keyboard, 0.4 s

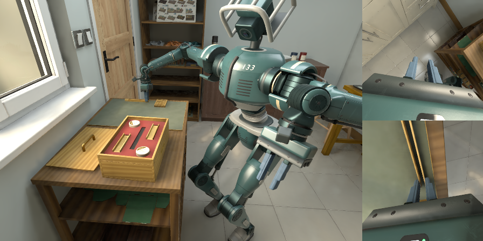R -232 550 1290, 0 100 1, 9 0 100, 15. L 217 362 356, -28 94 -20, -56 1 83, 26. Base. Camera 578, 1 49 87, 100 -1 0

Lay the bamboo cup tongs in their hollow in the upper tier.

R> d1 r21 s4 x7
